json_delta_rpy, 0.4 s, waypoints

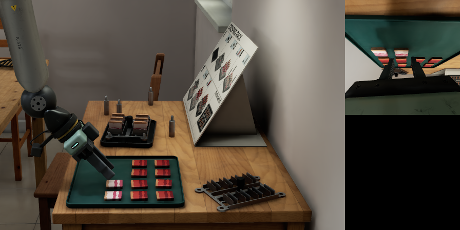R 523 -178 45, 66 1 -75, -8 99 -6, 40. Base. Camera 600 -1338 564, 6 95 -31, 100 -5 2

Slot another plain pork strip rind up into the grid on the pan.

{"arm": {"position": {"x": -0.2, "y": -3.4, "z": -3.4}, "rotation": {"roll": 3.9, "pitch": -3.2, "yaw": -2.8}}, "base": {"forward": 0.2, "left": 0.0, "turn_left": 0.0}}
